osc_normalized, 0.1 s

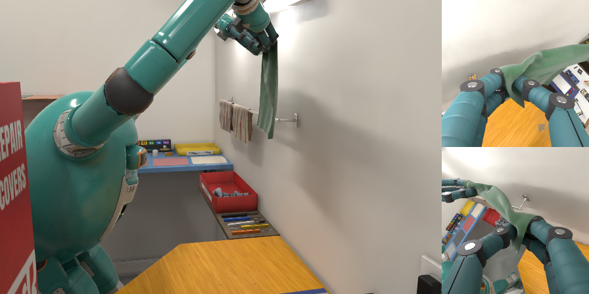R 534 -244 1340, 33 81 -49, 67 -56 -48, 0, tips 0 -5 146, 12 4 147, -12 4 147. L 529 -30 1337, 67 -49 -56, -44 -87 23, 0, tips 0 6 146, 12 -4 148, -12 -3 148. Base. Camera 450 -1302 1276, -2 98 -18, 100 2 0

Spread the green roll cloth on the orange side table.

[0.013, -0.025, -0.019, -0.014, 0.014, -0.028, 1.00, 0.000, 0.000, 0.000, 0.000, 0.000, 0.000, 0.000, 0.000, 0.000, 0.018, -0.029, -0.019, 0.013, 0.014, 0.014, 1.00, 0.000, 0.000, 0.000, 0.000, 0.000, 0.000, 0.000, 0.000, 0.000, 0.000, 0.000, 0.000]
